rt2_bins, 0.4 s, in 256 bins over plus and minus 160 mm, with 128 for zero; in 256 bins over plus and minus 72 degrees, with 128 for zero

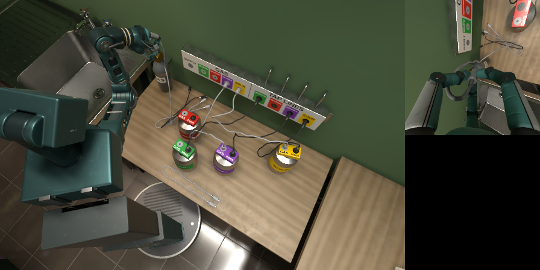R 534 -208 544, 33 -38 -86, -23 86 -46, 12, tips 0 -13 149, 15 9 150, -11 6 149. Base. Camera -214 -284 1293, 40 -6 -91, -19 -98 -2

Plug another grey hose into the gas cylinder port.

0 122 128 149 127 123 121 184 128 128 128 128 128 128 128 127 128 128 128 128
